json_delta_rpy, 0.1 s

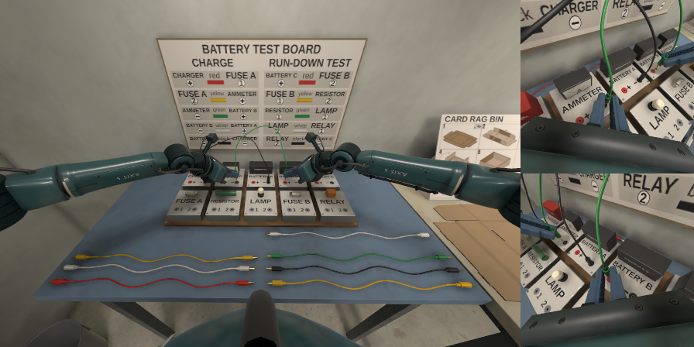R 598 -98 94, 50 58 -65, 76 -65 0, 11. L 596 94 93, 54 -54 -65, -72 -70 -1, 10. Base. Head 0 38. Camera 116 0 471, 79 0 -62, 0 -100 0

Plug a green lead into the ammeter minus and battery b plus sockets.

{"right": {"position": {"x": -0.4, "y": -0.5, "z": -1.6}, "rotation": {"roll": 0.3, "pitch": 0.0, "yaw": 0.0}, "grip": 0.00}, "left": {"position": {"x": 0.4, "y": 0.3, "z": -0.6}, "rotation": {"roll": -0.3, "pitch": 0.2, "yaw": 0.0}, "grip": 0.00}}
